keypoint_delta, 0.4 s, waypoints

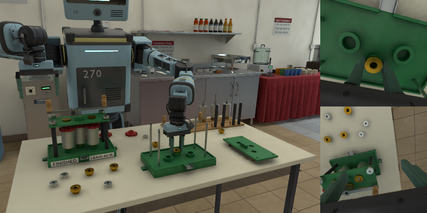R -445 214 930, 0 100 0, -92 1 -39, 110. L 78 482 1035, 0 100 0, -92 0 -40, 34. Base. Camera 540, 0 27 96, 100 -1 0

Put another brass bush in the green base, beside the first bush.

R500499500500500500500500500 L500499501490499495511499504 B500500500
